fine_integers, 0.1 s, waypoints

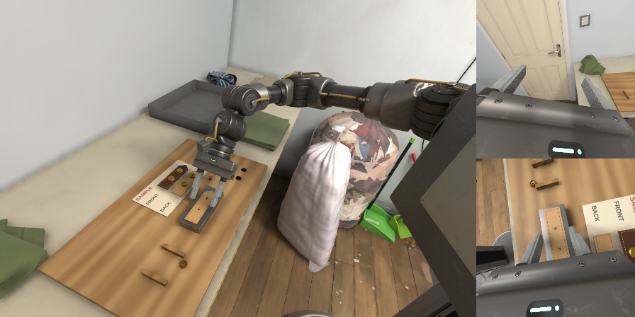R 558 -211 913, 19 60 -78, 95 -30 0, 52. L 484 421 1275, 97 -16 -17, -22 -89 -40, 110. Camera 488 237 1400, -1 -80 -60, -99 -9 13
55834,-21130,91332,-21284,-15658,-7491,5164,48392,42117,127461,-21858,6598,-19102,11000

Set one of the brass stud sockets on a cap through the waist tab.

55900,-22478,92743,-21257,-15653,-7452,5164,48347,42103,127493,-21851,6600,-19106,11000
